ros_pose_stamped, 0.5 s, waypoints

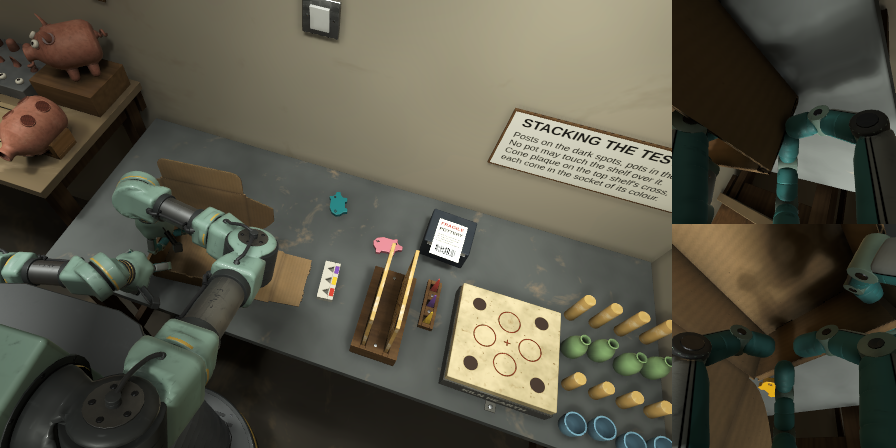R 493 65 82, 20 8 -98, -43 90 -2, 19, tips 0 -17 133, 15 9 133, -15 9 133. L 413 90 34, 51 10 -86, -86 10 -50, 8, tips 0 10 131, 14 -8 130, -9 -1 131. Base. Camera 34 -431 1034, 54 10 -84, 26 -96 6
right_pose: {position: {x: 0.4928, y: 0.0655, z: 0.0819}, orientation: {x: -0.221, y: 0.970, z: 0.015, w: 0.105}}
right_gripper: {position: 0.0185}
right_thumb: {thumb_x: 0.0000, thumb_y: -0.0171, thumb_z: 0.1327}
right_index: {index_x: 0.0151, index_y: 0.0089, index_z: 0.1329}
right_middle: {middle_x: -0.0146, middle_y: 0.0089, middle_z: 0.1327}
left_pose: {position: {x: 0.4127, y: 0.0896, z: 0.0335}, orientation: {x: -0.657, y: 0.705, z: -0.142, w: 0.227}}
left_gripper: {position: 0.0076}
left_thumb: {thumb_x: 0.0000, thumb_y: 0.0105, thumb_z: 0.1307}
left_index: {index_x: 0.0141, index_y: -0.0081, index_z: 0.1299}
left_middle: {middle_x: -0.0086, middle_y: -0.0008, middle_z: 0.1305}
base: {forward: 0.0000, left: 0.0000, turn_left: 0.000}

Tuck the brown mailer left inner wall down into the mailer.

right_pose: {position: {x: 0.4972, y: 0.0646, z: 0.0659}, orientation: {x: -0.220, y: 0.970, z: 0.014, w: 0.103}}
right_gripper: {position: 0.0190}
right_thumb: {thumb_x: 0.0000, thumb_y: -0.0180, thumb_z: 0.1324}
right_index: {index_x: 0.0153, index_y: 0.0091, index_z: 0.1331}
right_middle: {middle_x: -0.0146, middle_y: 0.0096, middle_z: 0.1329}
left_pose: {position: {x: 0.4129, y: 0.0888, z: 0.0326}, orientation: {x: -0.654, y: 0.708, z: -0.143, w: 0.226}}
left_gripper: {position: 0.0000}
left_thumb: {thumb_x: 0.0000, thumb_y: 0.0045, thumb_z: 0.1258}
left_index: {index_x: 0.0051, index_y: -0.0051, index_z: 0.1250}
left_middle: {middle_x: 0.0024, middle_y: 0.0012, middle_z: 0.1225}
base: {forward: 0.0000, left: 0.0000, turn_left: 0.001}
